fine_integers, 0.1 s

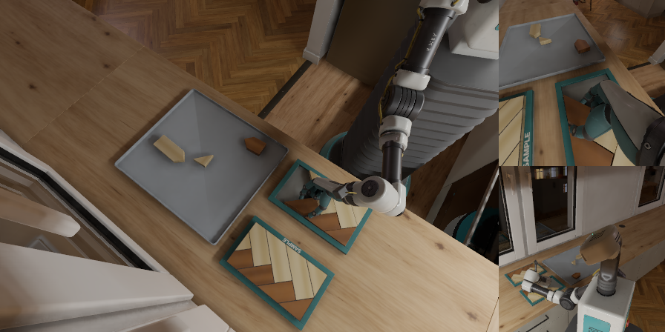R 537 -411 31, 46 -40 -79, -83 -51 -22, 33, tips 14 11 125, 15 74 126, 6 45 63, -10 43 56, -22 42 51. Base. Camera 805 -520 851, -40 -10 -91, -22 98 -1
53722,-41091,3092,24587,-14875,9649,3306,1421,1148,12457,1481,7445,12555,633,4463,6262,-985,4332,5580,-2164,4156,5097,0,0,0

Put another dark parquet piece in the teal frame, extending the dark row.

53983,-40419,3253,24588,-14873,9648,4012,1424,458,12456,1483,8307,12553,634,4417,6413,-991,4295,5669,-2124,4156,5099,2,2,0
